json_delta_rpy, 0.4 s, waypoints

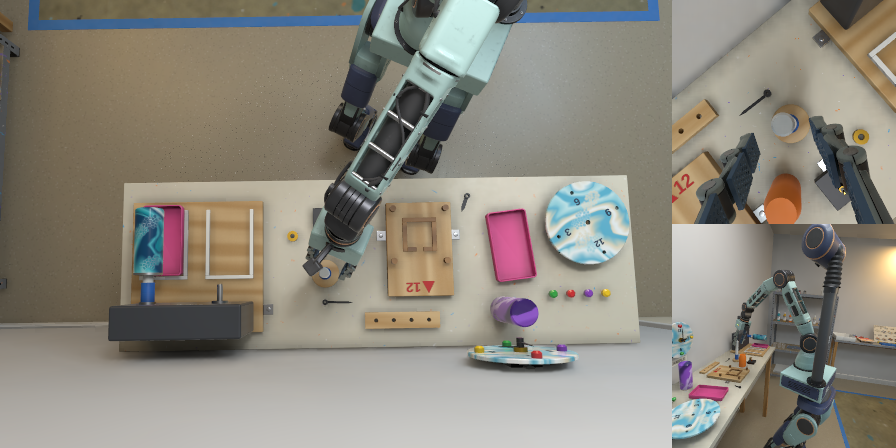R 588 11 1021, 33 -1 -94, 0 -100 1, 54. Camera 614 36 2048, -10 -4 -99, -40 92 0

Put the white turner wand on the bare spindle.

{"arm": {"position": {"x": 16.2, "y": 0.0, "z": -50.2}, "rotation": {"roll": 0.1, "pitch": -0.1, "yaw": 0.0}}}
